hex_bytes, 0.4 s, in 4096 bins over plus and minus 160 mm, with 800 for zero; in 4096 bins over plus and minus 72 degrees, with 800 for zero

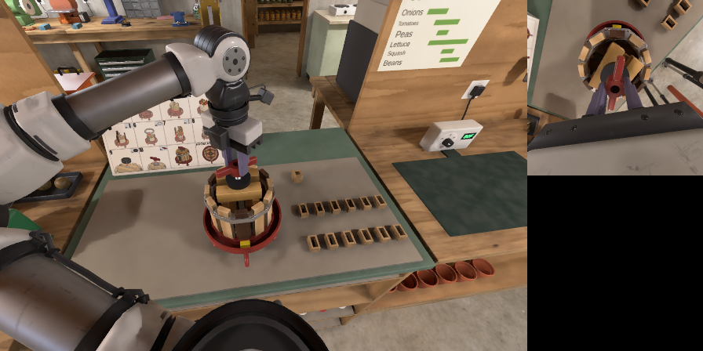R -59 332 351, 0 100 0, 81 0 -59, 29. Base. Camera 1470, 0 72 70, 100 0 0

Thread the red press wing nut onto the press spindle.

8068068037FC7FDCF3D5C800800800
